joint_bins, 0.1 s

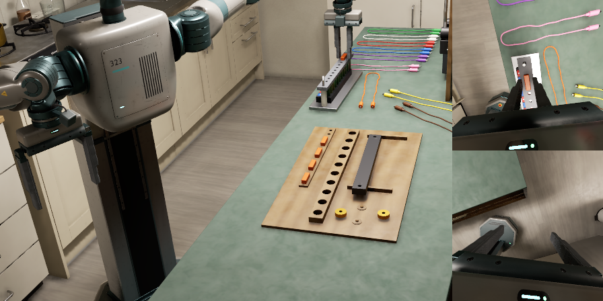R joints 125 70 -107 121 108 -98 51, 457 -391 268, 0 0 -100, 0 -100 0, 128. L joints 86 122 -92 76 -87 85 -109, 80 887 105, 0 0 -100, 89 45 0, 29. Torso joints 705. Base. Camera 1668 -799 960, -73 50 -47, 61 78 -11

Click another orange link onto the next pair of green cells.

128 128 128 128 128 128 128 255 127 128 129 128 128 129 128 57 128 128 128 128
